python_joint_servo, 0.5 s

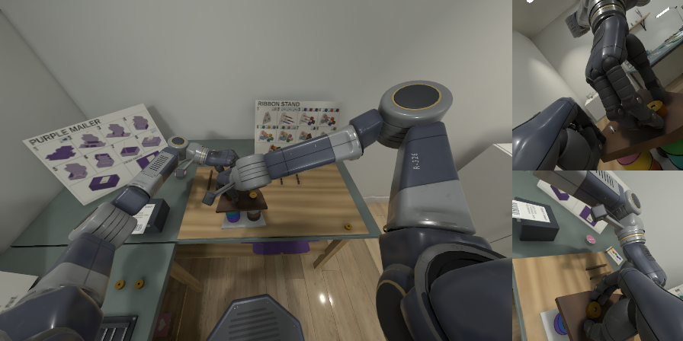R joints 19 104 -108 108 60 -52 74, 446 26 163, 0 0 -100, 86 50 0, 32, tips 15 23 124, 24 71 126, 6 70 125, -10 41 65, -21 40 58. L joints 17 64 -64 42 127 -85 -92, 537 -15 156, -16 -56 -81, 21 78 -59, 0, tips 21 -44 80, 17 -46 124, 6 -44 75, -10 -40 66, -23 -38 59. Torso joints 581. Base. Camera 109 -11 642, 67 -10 -73, -15 -99 0
right.servo_j([0.337, 1.824, -1.888, 1.880, 1.053, -0.905, 1.293])
right.gripper.move(0.032)
right.move_thumb(0.015, 0.023, 0.124)
right.move_index(0.024, 0.071, 0.126)
right.move_middle(0.006, 0.070, 0.125)
right.move_ring(-0.010, 0.041, 0.065)
right.move_little(-0.021, 0.040, 0.058)
left.servo_j([0.290, 1.123, -1.110, 0.725, 2.218, -1.477, -1.599])
left.gripper.move(0.000)
left.move_thumb(0.021, -0.044, 0.080)
left.move_index(0.017, -0.046, 0.124)
left.move_middle(0.006, -0.044, 0.075)
left.move_ring(-0.010, -0.040, 0.066)
left.move_little(-0.023, -0.038, 0.059)
torso.move(0.581)
base.move(0.000, 0.000, 0.000)

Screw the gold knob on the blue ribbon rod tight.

right.servo_j([0.331, 1.823, -1.885, 1.878, 1.050, -0.921, 1.311])
right.gripper.move(0.016)
right.move_thumb(0.015, 0.031, 0.124)
right.move_index(0.023, 0.065, 0.126)
right.move_middle(0.006, 0.060, 0.125)
right.move_ring(-0.010, 0.040, 0.066)
right.move_little(-0.021, 0.039, 0.059)
left.servo_j([0.284, 1.115, -1.118, 0.710, 2.202, -1.471, -1.613])
left.move_index(0.020, -0.035, 0.119)
left.move_ring(-0.010, -0.041, 0.066)
